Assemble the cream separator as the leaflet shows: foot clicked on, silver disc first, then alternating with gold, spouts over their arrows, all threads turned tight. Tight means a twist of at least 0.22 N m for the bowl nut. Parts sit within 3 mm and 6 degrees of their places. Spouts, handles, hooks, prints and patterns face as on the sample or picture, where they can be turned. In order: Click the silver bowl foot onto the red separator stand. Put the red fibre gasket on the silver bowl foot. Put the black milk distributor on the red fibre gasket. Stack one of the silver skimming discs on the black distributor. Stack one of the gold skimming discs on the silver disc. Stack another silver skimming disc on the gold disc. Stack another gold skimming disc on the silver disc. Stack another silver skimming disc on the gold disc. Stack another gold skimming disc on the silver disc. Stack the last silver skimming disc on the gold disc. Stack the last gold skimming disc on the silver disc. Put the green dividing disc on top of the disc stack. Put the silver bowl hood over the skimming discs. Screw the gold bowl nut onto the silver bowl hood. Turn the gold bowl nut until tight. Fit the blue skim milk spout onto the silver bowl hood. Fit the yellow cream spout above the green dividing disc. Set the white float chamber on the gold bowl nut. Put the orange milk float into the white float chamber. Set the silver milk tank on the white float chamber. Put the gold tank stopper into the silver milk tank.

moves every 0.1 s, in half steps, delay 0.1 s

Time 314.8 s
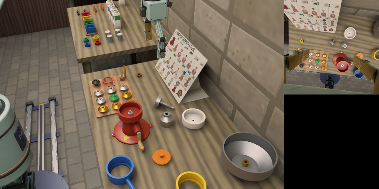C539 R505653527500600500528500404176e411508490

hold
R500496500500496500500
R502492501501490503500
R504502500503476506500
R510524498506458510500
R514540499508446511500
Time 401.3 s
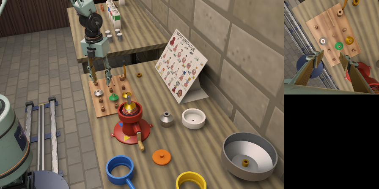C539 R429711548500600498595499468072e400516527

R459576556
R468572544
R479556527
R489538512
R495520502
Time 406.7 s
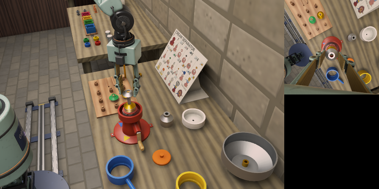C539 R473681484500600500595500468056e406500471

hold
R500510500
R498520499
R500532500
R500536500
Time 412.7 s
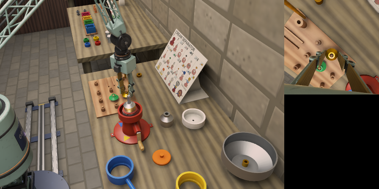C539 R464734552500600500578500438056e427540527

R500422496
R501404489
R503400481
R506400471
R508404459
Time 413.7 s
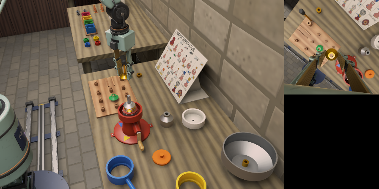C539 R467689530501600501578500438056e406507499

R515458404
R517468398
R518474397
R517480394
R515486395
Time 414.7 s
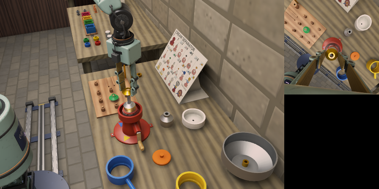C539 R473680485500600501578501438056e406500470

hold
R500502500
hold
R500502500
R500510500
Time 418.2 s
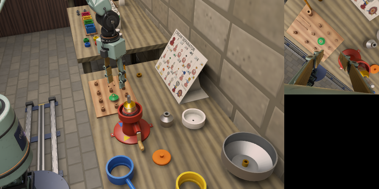C539 R452702530500600498578499437072e408511506

R466576568
R469580563
R476582550
R482580538
R491560522
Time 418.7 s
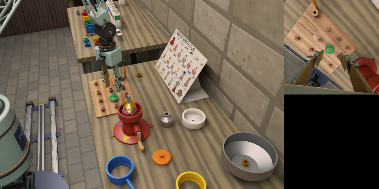C539 R446723545500600498578499437072e415526524

R494538511
R497518501
hold
hold
hold
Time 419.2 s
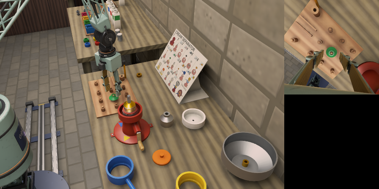C539 R445728546500600500578500437072e418530527

R499516502
R499530502
R501538503
R500532500
R500524500
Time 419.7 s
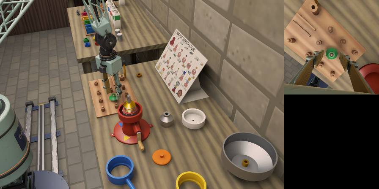C539 R445735547500600500578500437072e421536529

R500518500
hold
hold
hold
R500500500500500500480
R500502500
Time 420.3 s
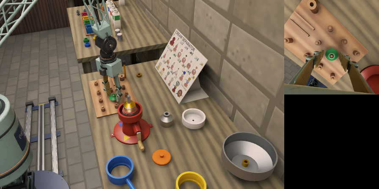C539 R445737547500600500578500437072e423538530

hold
hold
hold
hold
hold
hold
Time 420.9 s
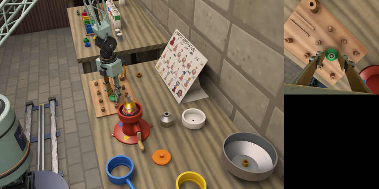C539 R445737547500600500578500437056e423538530

R500488500
R500472500
R501444498
R502422496
R505406487
R509404478
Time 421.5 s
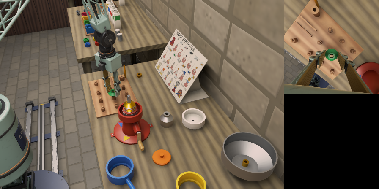C539 R445724546501600500578500437056e414525523

R516406465
R522410455
R527416444
R530424434
R534434427
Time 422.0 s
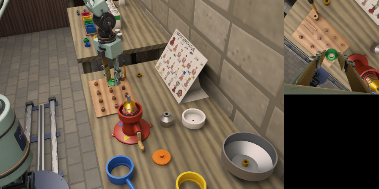C539 R450699535500600501578500438056e404508504

R537442422
R539448417
R541452413
R542460411
R543466410
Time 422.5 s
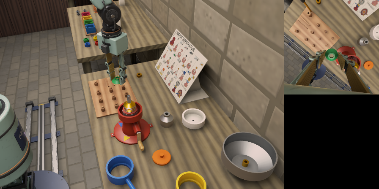C539 R460684513500600502578501438056e401500486

R544472408
R542476407
R542488411
R537500422
R525516448
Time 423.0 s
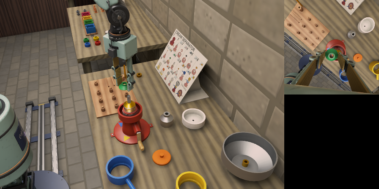C539 R471678489500600502578501438056e404499471

R511522474
R505516491
R501506498
hold
hold
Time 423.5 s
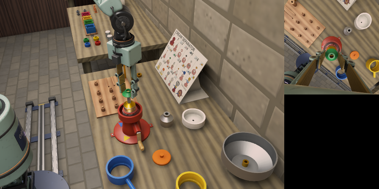C539 R473681484500600500578500438056e406500471

R500510500
R500520500
R502528501
R500532500
R500540500
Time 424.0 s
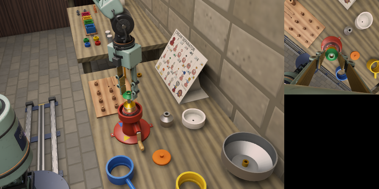C539 R474686484500600500578500437056e411503472

R500546500
R500540500
R500528500
R500518500
R500510500500500500516
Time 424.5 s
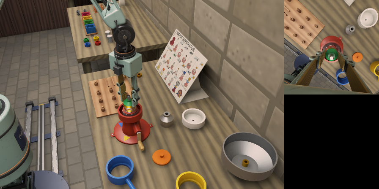C539 R473696484500600500578500437056e417508473

R500504500
R500502500
R500502500
hold
hold
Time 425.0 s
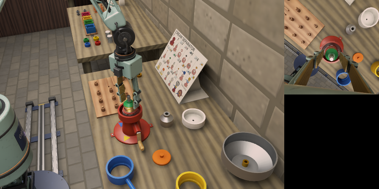C539 R473697484500600500578500437072e418509473

hold
hold
R500486500
R502470501
R506444501
R518426505
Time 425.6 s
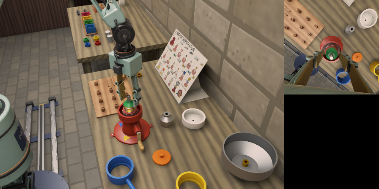C539 R474690485500600500578500437072e413505472

R546432511500500500500
R576456519500500500518
R593496524
R595526525
R596548523
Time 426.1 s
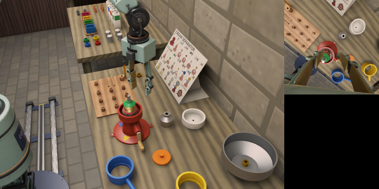C539 R493682489499600500578501437083e418509474

R590560522
R582568520
R576580519
R561590516
R548596512
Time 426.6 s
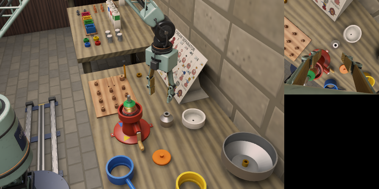C539 R514701494498600499578501437090e438529479

R534596509
R520590504
R510568503
R502544501
R498518499
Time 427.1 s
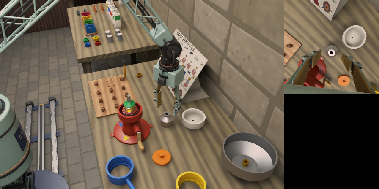C539 R519721496499600500578501437090e449543481

hold
R500502500
hold
hold
hold
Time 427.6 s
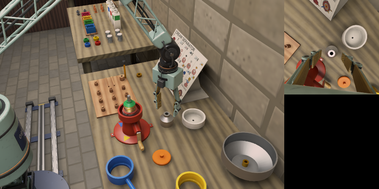C539 R519721496500600500578500437090e449543481

R500514500
R498530499
R500550500
R500560500
R500556500
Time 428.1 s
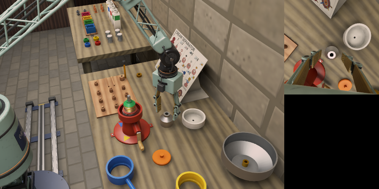C539 R519731496500600500578500437090e453550482

R500542500
R500522500
R500514500
R500506500
hold
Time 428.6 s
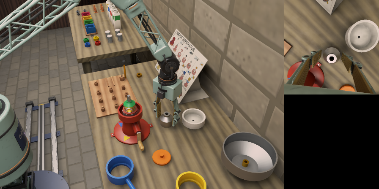C539 R519738496500600500578500437090e456554482

hold
R500500500500500500472
hold
hold
R500500500
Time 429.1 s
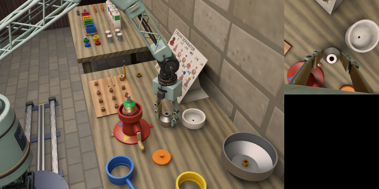C539 R519738496500600500578500437069e456554482

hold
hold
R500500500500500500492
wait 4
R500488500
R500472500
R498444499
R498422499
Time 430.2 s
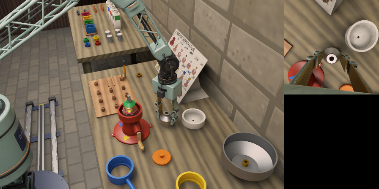C539 R519734496501600500578500437069e453550482

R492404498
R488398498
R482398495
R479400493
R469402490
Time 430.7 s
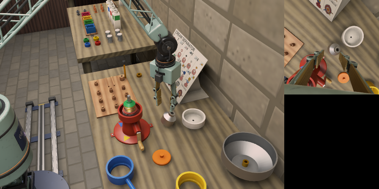C539 R516708495502600500578499437061e439530479

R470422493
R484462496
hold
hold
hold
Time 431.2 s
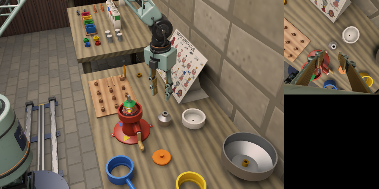C539 R511695494501600500578499437061e433523477

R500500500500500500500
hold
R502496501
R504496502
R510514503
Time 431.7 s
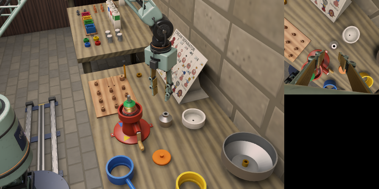C539 R512695494501600500578499437061e433523477

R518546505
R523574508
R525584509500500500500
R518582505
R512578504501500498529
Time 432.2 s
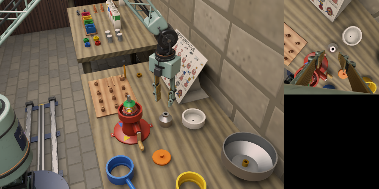C539 R517710495499600500578500437061e444537480

R504558502
R502536501
R500516500
hold
hold
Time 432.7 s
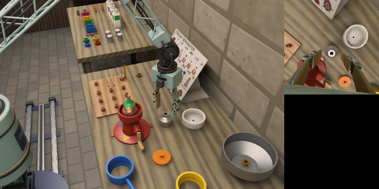C539 R518721496500600500578500437090e448542481

R500500500
hold
hold
hold
R500514500
R500530500
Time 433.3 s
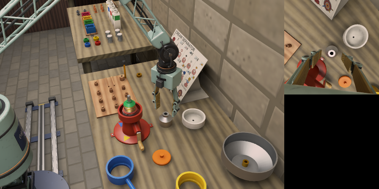C539 R518722496500600500578500437090e449543481

R502550501
R500560500
R500554500
R500540500
R500522500
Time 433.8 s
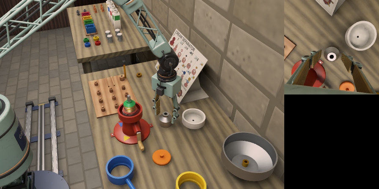C539 R518735496500600500578500437090e455552482

R500516500
hold
hold
hold
R500500500500500500472
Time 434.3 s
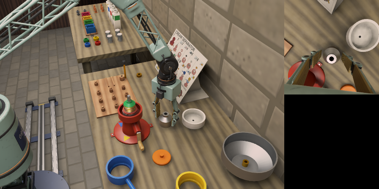C539 R518737496500600500578500437090e455553482

R500502500
hold
hold
hold
hold
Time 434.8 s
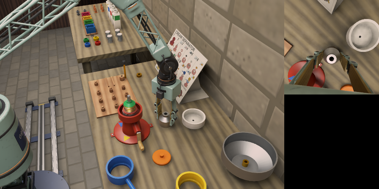C539 R518738496500600500578500437068e456554482

R500500500500500500492
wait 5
R500488500
R498472499
R498446499
R498424499
R495404497
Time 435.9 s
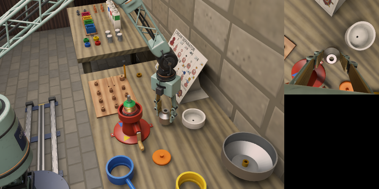C539 R517727496501600500578499437068e451546481

R488398496
R484398496
R478400495
R470402493
R464404490
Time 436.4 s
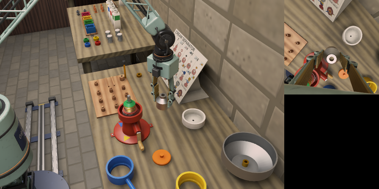C539 R512700494501600500578499437068e436526478

R453410486
R443414484
R431426482
R423436480
R413452477
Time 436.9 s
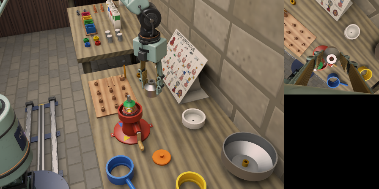C539 R496679490502600501578499437068e416508473

R407464476
R408480477
R419492478
R443506484
R471514491
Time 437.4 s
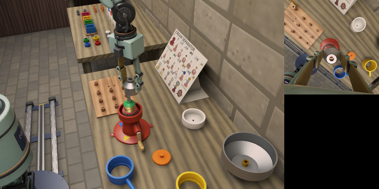C539 R475674484502600501578499437068e401497470

R489514499
R497506501
hold
hold
R501512498
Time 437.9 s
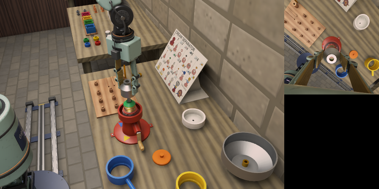C539 R473676484500600500578500437068e403498470

R501528498
R500544500
R500552500
R500556500
R500556500
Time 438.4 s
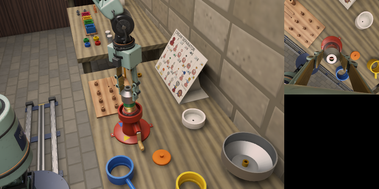C539 R474688484500600500578500437068e411504472

R498546499
R500536500
R500528500
R500524500
R500518500
